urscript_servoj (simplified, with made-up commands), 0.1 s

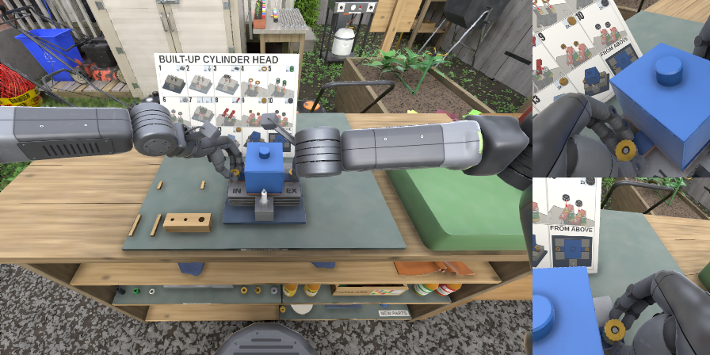R joints 98 32 -98 119 51 -90 132, 460 -75 96, 20 27 -94, 82 -58 1, 17, tips 6 30 123, 24 64 126, 6 61 124, -10 41 57, -22 40 52. L joints 111 45 -116 111 78 -36 61, 461 84 94, -12 -32 -94, -94 34 1, 17, tips 26 -31 124, 25 -65 125, 4 -59 121, -10 -41 57, -22 -41 51. Torso joints 273. Base. Head 0 45. Camera 73 -1 495, 68 0 -73, 0 -100 0
right: servoj([1.7102, 0.5501, -1.7182, 2.0771, 0.8854, -1.5738, 2.2959])
right: rq_move(210)
right: set_thumb([0.006, 0.030, 0.123])
right: set_index([0.024, 0.064, 0.126])
right: set_middle([0.006, 0.061, 0.124])
right: set_ring([-0.010, 0.041, 0.057])
right: set_little([-0.022, 0.040, 0.052])
left: servoj([1.9291, 0.7930, -2.0182, 1.9431, 1.3659, -0.6279, 1.0606])
left: rq_move(211)
left: set_thumb([0.026, -0.031, 0.124])
left: set_index([0.025, -0.065, 0.125])
left: set_middle([0.004, -0.059, 0.121])
left: set_ring([-0.010, -0.041, 0.057])
left: set_little([-0.022, -0.041, 0.051])
set_torso([0.273])
set_base([0.000, 0.000, 0.0000])
set_head([0.0005, 0.7867])

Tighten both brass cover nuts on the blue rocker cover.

right: servoj([1.7098, 0.6036, -1.7156, 2.0923, 0.8764, -1.4621, 2.1584])
right: rq_move(196)
right: set_thumb([0.007, 0.027, 0.123])
right: set_index([0.024, 0.067, 0.125])
right: set_middle([0.006, 0.065, 0.124])
right: set_little([-0.022, 0.041, 0.052])
left: servoj([1.9250, 0.7878, -2.0003, 2.0029, 1.1881, -0.7085, 1.3326])
left: rq_move(201)
left: set_thumb([0.025, -0.029, 0.124])
left: set_index([0.024, -0.066, 0.125])
left: set_middle([0.004, -0.062, 0.121])
left: set_little([-0.021, -0.041, 0.051])
